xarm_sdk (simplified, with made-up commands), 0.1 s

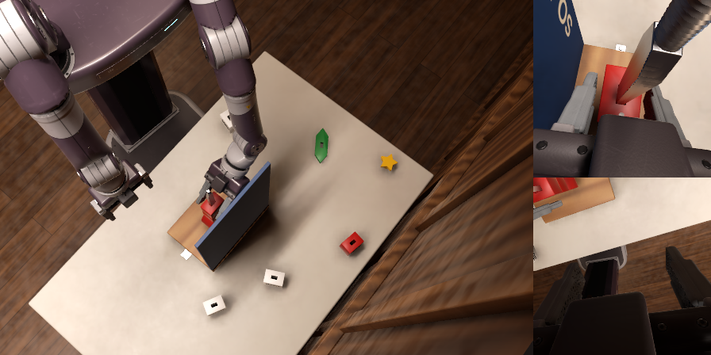R 359 -248 356, 0 0 -100, 0 -100 0, 94. L 447 -108 152, 9 -70 -71, -99 -12 0, 55. Base. Camera 775 -249 1487, -21 21 -96, 69 72 1
right.set_servo_cartesian([359.2, -247.6, 356.0, -179.7, 0.0, 0.0])
right.set_gripper_position(850)
left.set_servo_cartesian([446.5, -108.3, 152.3, 179.9, -44.9, -82.9])
left.set_gripper_position(494)
base.move(0.0, 0.0, 0.0)

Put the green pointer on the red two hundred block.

right.set_servo_cartesian([359.2, -247.6, 355.9, -179.7, 0.0, 0.0])
left.set_servo_cartesian([446.2, -104.2, 156.7, 180.0, -44.9, -83.0])
